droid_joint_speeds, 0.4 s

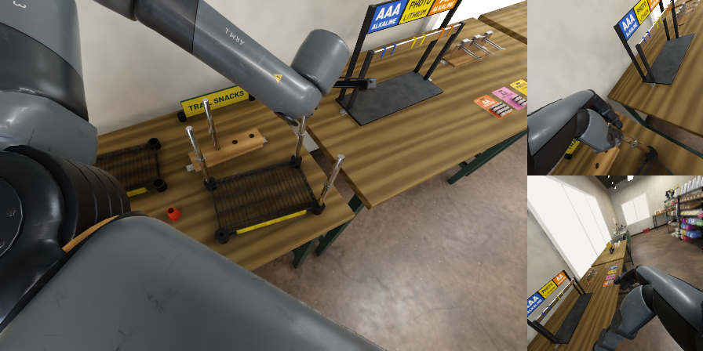R joints -9 41 47 131 -115 76 -114, 466 -345 411, 59 61 -53, 72 -69 0, 96, tips 17 -13 122, 29 106 123, 6 107 125, -18 107 121. L joints 107 67 -115 130 55 -71 120, 550 146 239, 3 -1 -100, -90 -44 -2, 5, tips 16 -38 123, 24 -57 125, 6 -62 124, -13 -40 62. Torso joints 753. Base. Camera 111 33 643, 47 25 -85, 47 -88 0

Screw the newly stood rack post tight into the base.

[-0.01, -0.01, 0.00, 0.00, 0.00, -0.01, -0.01, 0.00, 0.000, 0.000, 0.000, 0.000, 0.000, 0.000, 0.000, 0.000, 0.000, 0.000, 0.000, 0.000, 0.05, 0.51, -0.28, 0.00, -0.13, 1.41, -1.95, 1.00, 0.000, 0.000, 0.000, 0.000, 0.000, 0.000, 0.000, 0.000, 0.000, 0.000, 0.000, -0.006, 0.003, 0.000, 0.000, 0.000]
